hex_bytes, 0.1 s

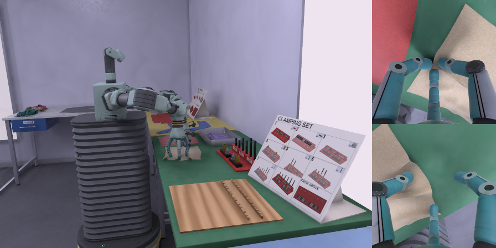R -51 453 1378, 1 99 -12, -83 -6 -56, 78, tips 0 -47 147, 40 23 147, -41 24 146. L -36 471 1621, -1 99 12, 90 6 -43, 12, tips 0 16 143, 10 -6 142, -11 -6 142. Base. Camera 486, -1 20 98, 100 3 0

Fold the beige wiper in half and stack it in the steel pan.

8008008008008008007308008008008008008008008008007FB80E802800800800FFF8007F3804800800800800800800800800800
